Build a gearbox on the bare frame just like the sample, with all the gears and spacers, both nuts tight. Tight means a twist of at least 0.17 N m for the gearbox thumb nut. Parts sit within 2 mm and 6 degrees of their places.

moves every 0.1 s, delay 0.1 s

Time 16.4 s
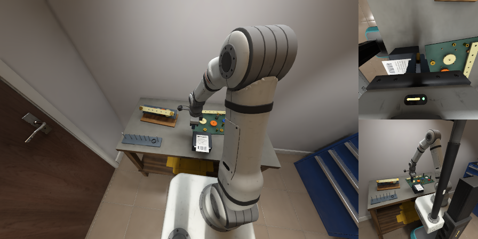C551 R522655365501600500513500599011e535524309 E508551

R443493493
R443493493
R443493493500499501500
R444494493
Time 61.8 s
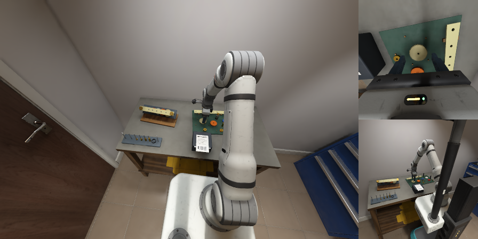C551 R548672397500600500513500599071e546543335 E508551

hold
hold
R500505500
R500510500
R500516500
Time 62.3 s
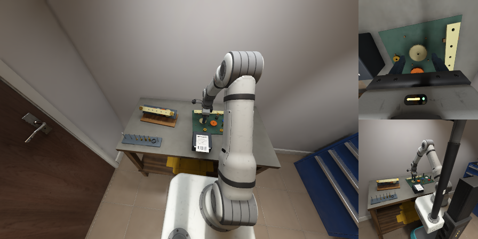C551 R548672397500600500513500599071e546544336 E508551

R500518500
R500514500
R500508500
hold
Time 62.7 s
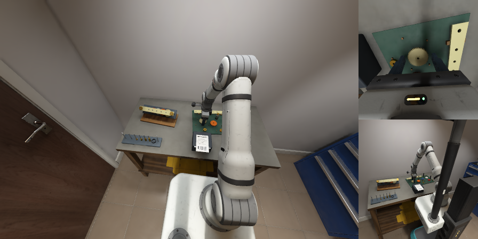C551 R548679397500600500513500599071e546548339 E508551

hold
R500500500
hold
R500500500500500500460
R500499500500500500460
R500499500500500500460
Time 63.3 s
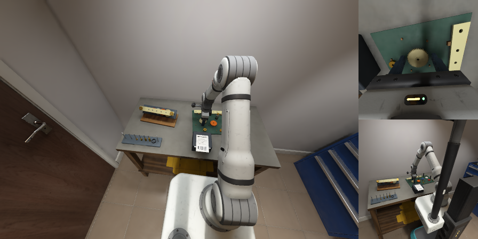C551 R548680397500600500513500599071e546548340 E508551

R500500500500500500460
R500500500500500500460
R500500500500500500490
R500500500500500500490
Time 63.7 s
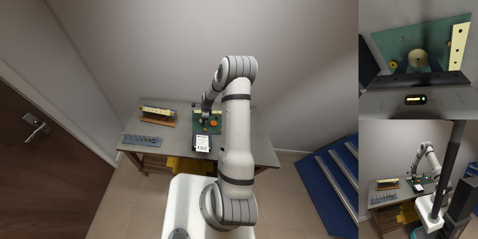C551 R548680397500600500513500599052e546548340 E508551

R500497500500500500490
R500491500
R500479500
R500468499
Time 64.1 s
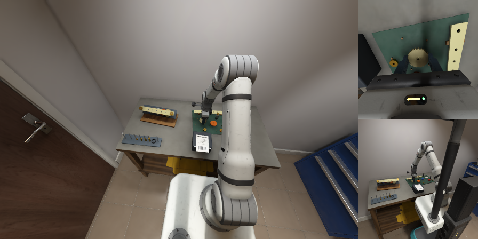C551 R548677397500600500513500599052e546547339 E508551

R500456499
R499448500
R495445499
R487449496
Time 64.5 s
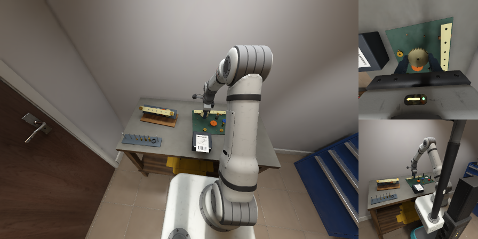C551 R547658397500600500513500599052e546538330 E508551

R471463491
R456478487
R448491485
R446498484
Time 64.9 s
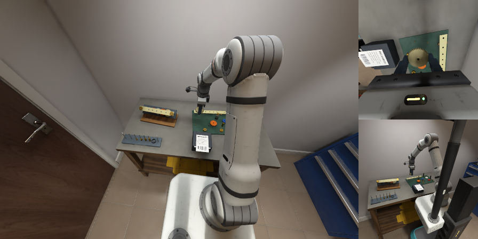C551 R534645393501600500513500599052e541530320 E508551

R446502484
R445502484
R445502484500499501500
R446503483
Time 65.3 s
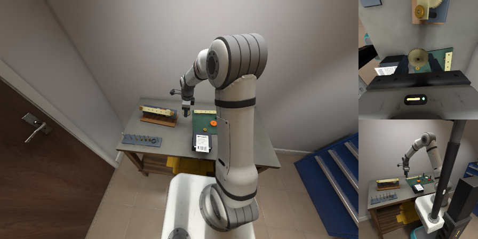C551 R511645386501600500513500599052e531529316 E508551

R446503483
R445503484
R445502484
R446502484
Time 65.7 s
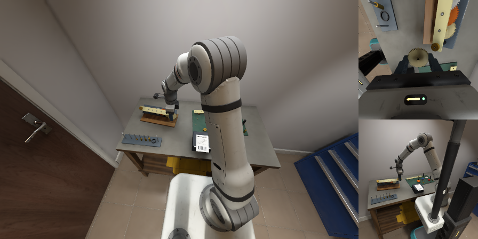C551 R488646379500600500512500599052e520530314 E508551

R446502484
R446503484
R445502484
R446502484500499500500
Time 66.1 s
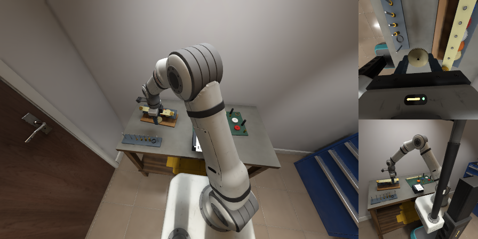C551 R465647372500600500512500599052e510532313 E508551

R446502484
R446503484
R445503484
R446504484
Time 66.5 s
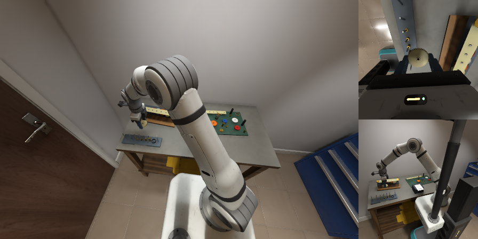C551 R442648366501600500512500599052e498538311 E508551

R449509485
R455514486
R469519491
R485520495
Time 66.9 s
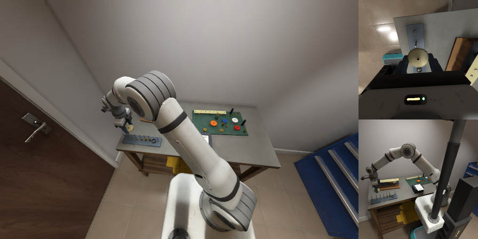C551 R422653360501600500512500599052e485546310 E508551

R496516498
R499509500
R500505500
hold
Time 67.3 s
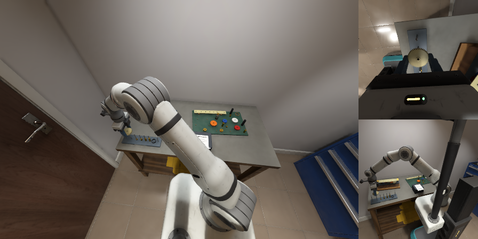C551 R419659359500600500512500599052e481550311 E508551

hold
hold
R500500500
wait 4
R500501500
R500502500
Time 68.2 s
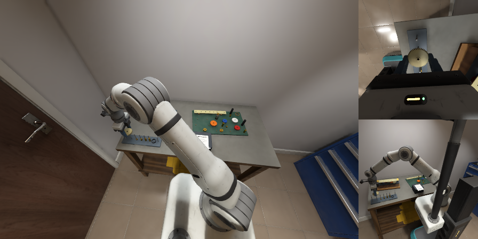C551 R419659359500600500512500599052e481551311 E508551

R500504500
R500504500
R500504500
R500504500
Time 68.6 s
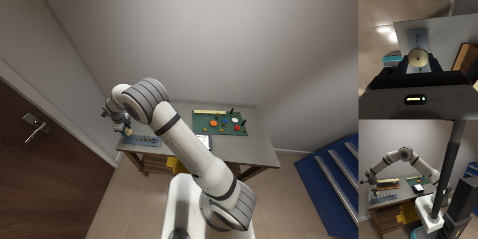C551 R419661359500600500512500599052e481551311 E508551

R500503500
hold
R500500500
hold
R500501500
R500506500
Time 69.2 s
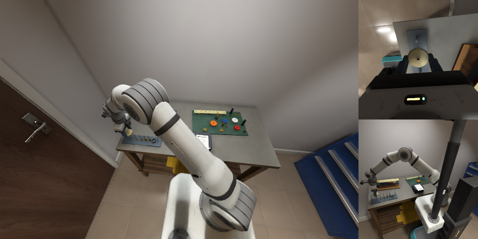C551 R419662359500600500512500599052e480552312 E508551

R500513500
R500523500
R500529500
R500530500
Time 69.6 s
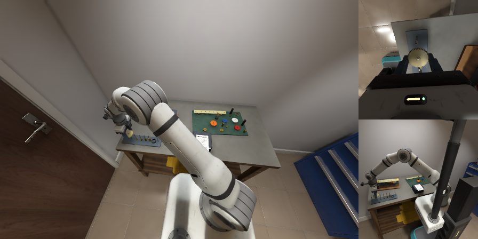C551 R419667359500600500512500599052e479555313 E508551

R500526500
R500517500
R500509500
hold
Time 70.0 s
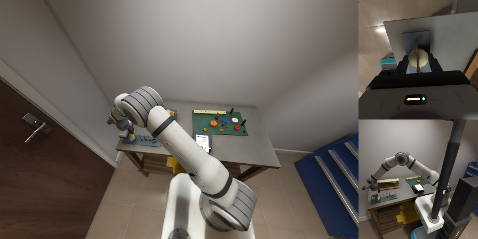C551 R419678359500600500512500599052e476561315 E508551

hold
R501502500500500500510
hold
hold
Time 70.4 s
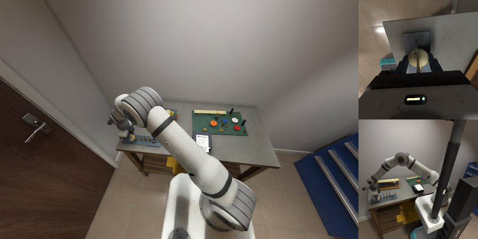C551 R419679359500600500512500599054e476561315 E508551

hold
R500495500
R499490500
R500479500
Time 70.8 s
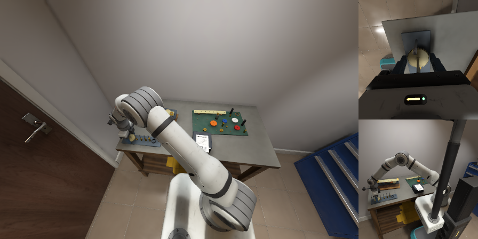C551 R419679359500600500512500599062e476561315 E508551

R500466499
R507457501500499500500
R519457503500498500500
R533465506500497500500
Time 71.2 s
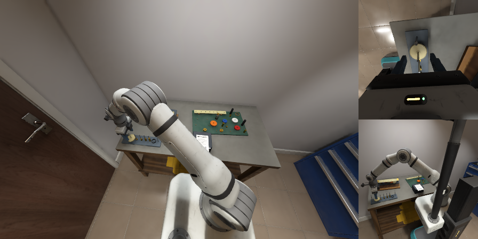C551 R420666359500600500511500599062e480553313 E508551

R545477508500497500500
R552489509499497500500
R555495509499496499500
R556498509500495499500
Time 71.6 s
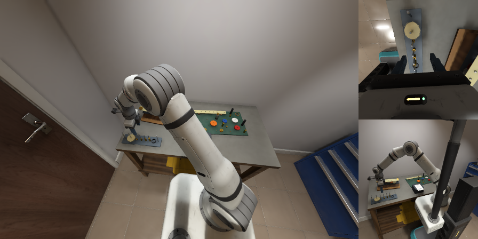C551 R437656362499600500507500600062e492542311 E508551

R556499509500495500500
R555499510500496500500
R555498510500496499500
R555498510500495499500
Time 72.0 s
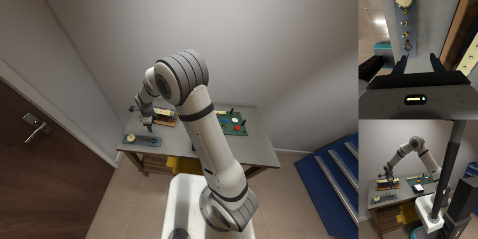C551 R461655366499600500500500600062e504535312 E508551

R555499509500495499500
R555499509500495500500
R555499510500495500500
R555499510500496499500
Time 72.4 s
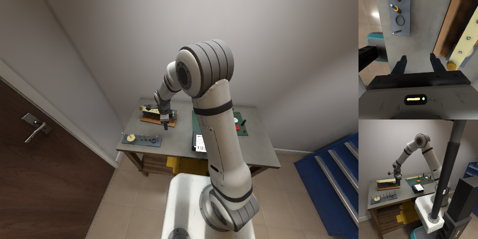C551 R484655370499600500493500600062e516530313 E508551

R555499510501496499500
R555499509501495499500
R556498509500495500500
R555498510500495500500
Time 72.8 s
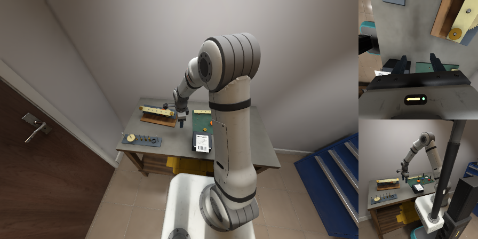C551 R507654374500600500486500599062e527528314 E508551

R555499510500495499500
R555499509500495499500
R555499510500495499500
R555499510500496499500
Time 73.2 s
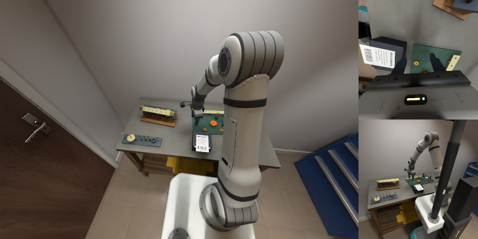C551 R531654378499600500479500598062e538527315 E508551

R555499510500496500500
R555499509500496500500
R555499510500496499500
R555500510500496499500
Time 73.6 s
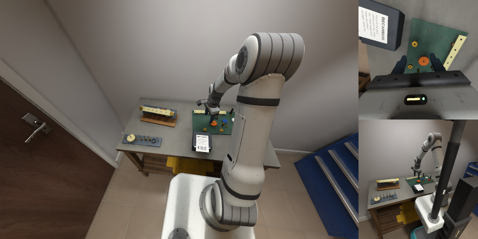C551 R554653382499600500473500596062e549529318 E508551

R555501510500496499500
R551508509501496500500
R542519507501497500500
R528526504500498499500
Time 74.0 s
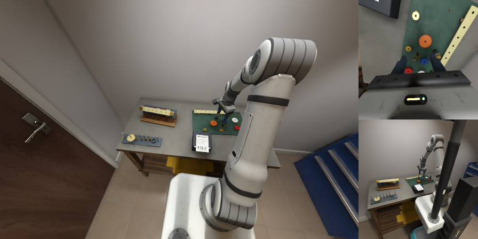C551 R576655386499600500467500594062e559532321 E508551

R513527502
R503521501
R499513500
R499506500
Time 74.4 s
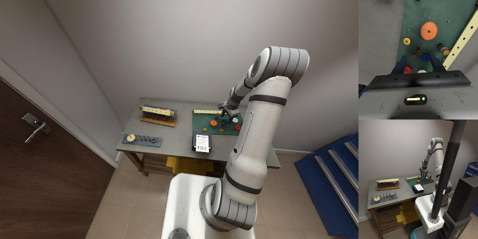C551 R584665388500600500465500594062e565539327 E508551

R499503500
R500501500
hold
hold
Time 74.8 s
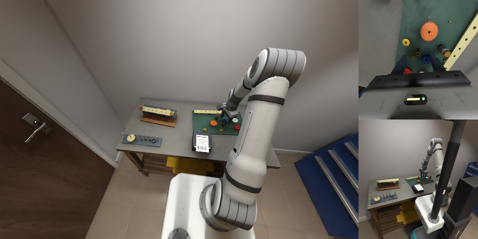C551 R584667388500600500465500594062e565539328 E508551

R500504500500500500463
R500509500
R500516500
R500520499
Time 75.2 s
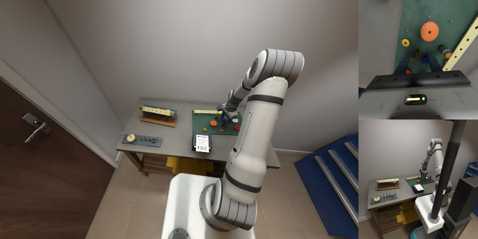C551 R584669388500600500465500594047e565540329 E508551

R500520499
R500517499
R500511500
R500506500
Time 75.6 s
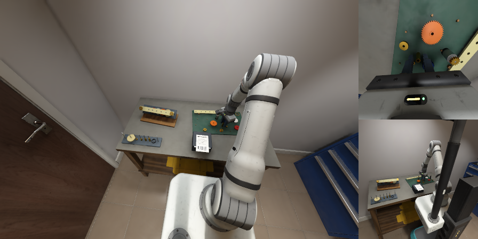C551 R584677387500600500465500594025e566545333 E508551

R500503500
hold
hold
R500499500
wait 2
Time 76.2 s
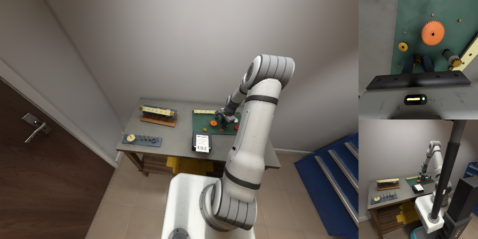C551 R584678388500600500465500594025e567546334 E508551

R500500500500500500474
hold
hold
hold
hold
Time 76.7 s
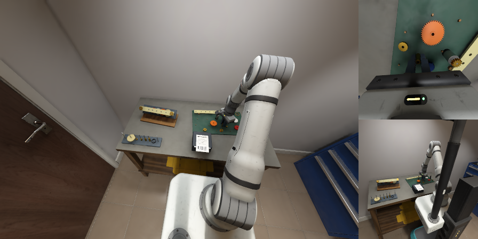C551 R584678388500600500465500594011e567546334 E508551

hold
R500498500
R500494500
R497486499
R493477498
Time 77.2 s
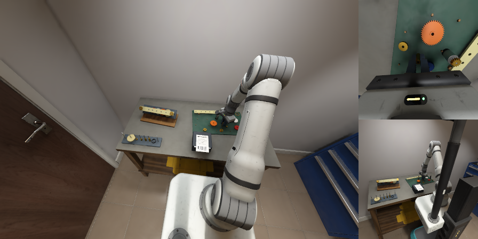C551 R584678388500600500465500594010e567545334 E508551

R481473496500502500500
R465474494500503500500
R453479492500503500500
R447485491500504500500
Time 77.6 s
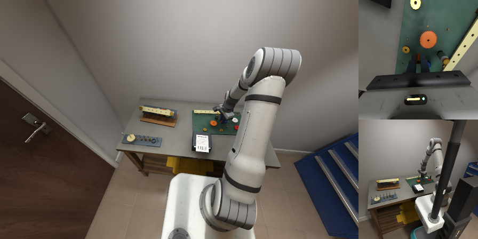C551 R576668386500600500468500595010e561538328 E508551

R446491490500504501500
R445494490499504501500
R445494490499504501500
R445494491500505500500
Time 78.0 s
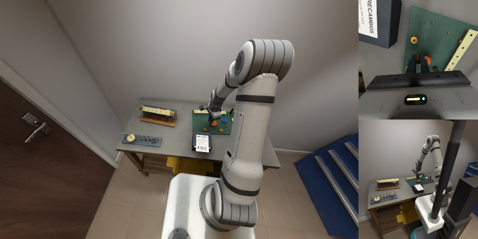C551 R553663382500600500473500596010e549533323 E508551

R445494490500505500500
R445494491500504501500
R445494491500504501500
R446495490500505501500
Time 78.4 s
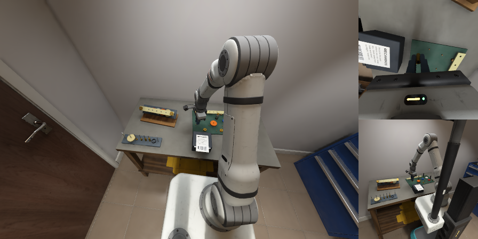C551 R530660378501600500479500598010e537530320 E508551

R445495490500505501500
R445494490500505501500
R445494491500505500500
R445494491500505500500
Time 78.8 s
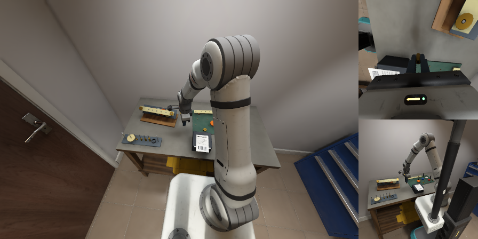C551 R507658374500600500486500599010e526529316 E508551

R445495491499505501500
R445495491500505501500
R446495491500504500500
R445494490500504500500
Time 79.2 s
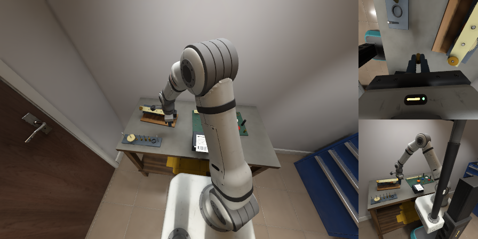C551 R484656370500600500494500600010e515531314 E508551

R445494490500505501500
R445494491500505501500
R446495491500504501500
R446495491499504500500
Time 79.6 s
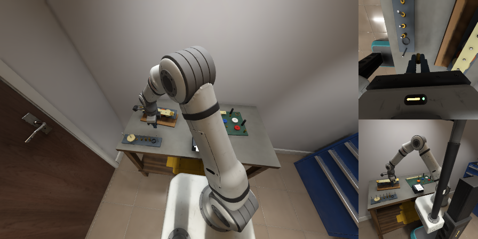C551 R461654366500600500501500600010e505534311 E508551

R445494490500504500500
R445494490500504501500
R446497491500504501500
R449502492500504501500
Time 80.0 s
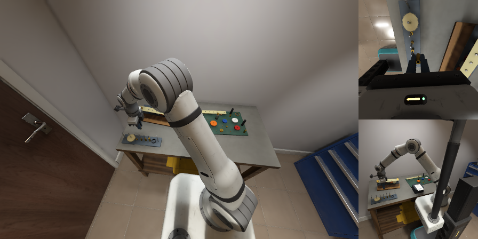C551 R438651362501600500507500600010e493540310 E508551

R458508493
R473514495500501500500
R487515498500501500500
R496511499
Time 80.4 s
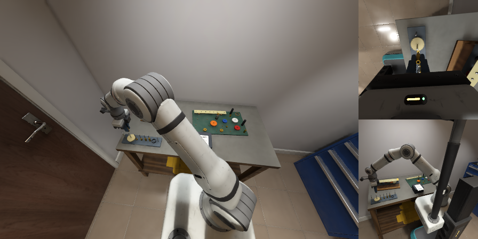C551 R421654359501600500510500599010e483548310 E508551

R500506500
R501503500500500501500
hold
R500500500
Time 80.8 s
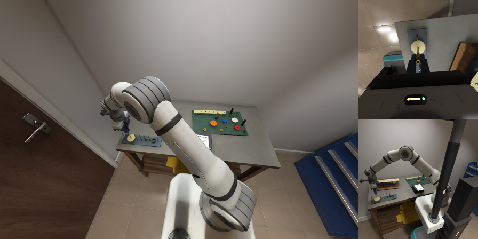C551 R419658359500600500511500599010e482550311 E508551

hold
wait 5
R500502500
R500504500
R500505500
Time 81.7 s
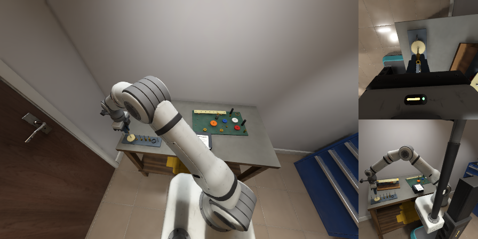C551 R419658359500600500511500599010e482550311 E508551

R500504499
R500504499
R500503500
R500502500
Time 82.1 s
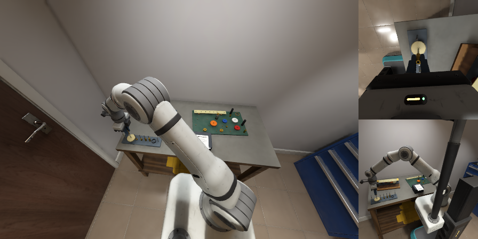C551 R419660359500600500511500599010e481551311 E508551

hold
R500500500
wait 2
R500504500
R500509500
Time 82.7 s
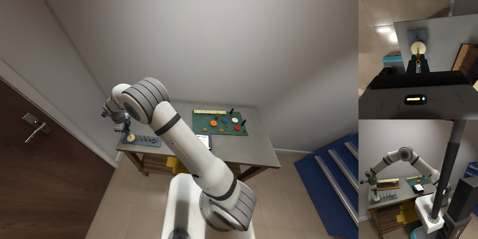C551 R419661359500600500511500599010e481551311 E508551

R500517500
R501522500
R500522500
R500517500
